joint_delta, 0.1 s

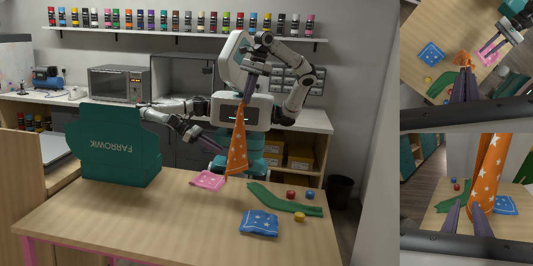R joints 83 65 -82 120 -45 41 -53, 399 -43 205, 5 91 -40, 100 -6 -1, 26. L joints 144 15 -102 59 -43 106 12, 436 66 457, 11 -18 -98, -64 -77 7, 2. Torso joints 328. Base. Camera 1768 224 747, -92 -24 -32, -27 96 4

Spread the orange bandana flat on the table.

R523479465533423427593496 L500500500500500500499498 B500500500
